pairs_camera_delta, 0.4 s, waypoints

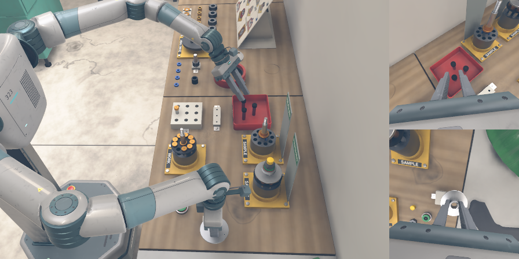R 59 295 1056, 6 65 76, -5 76 -65, 29. L 198 -141 1427, 53 75 39, -55 66 -52, 30. Base. Camera 1094, -6 -65 -76

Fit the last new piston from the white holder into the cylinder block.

R: position x=-1 y=-1 z=-1 rotation rx=+0.0 ry=+0.1 rz=+0.0 grip=-29 | L: position x=-90 y=-20 z=-36 rotation rx=+0.0 ry=+0.0 rz=+0.1 | base forward=+0 left=+0 turn_left=+0.0
